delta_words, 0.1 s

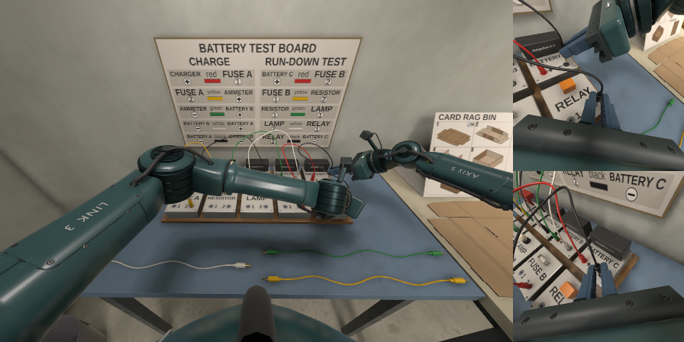R 275 375 479, -58 64 50, 66 0 76, 10. L 260 376 349, 56 61 55, 70 0 -71, 10. Base. Head 0 38. Camera 470, 0 62 79, 100 0 0

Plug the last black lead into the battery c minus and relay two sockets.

R down 2 tipaway 0 close 10 L down 2 tipnear 1 close 10 B500500500 E500499
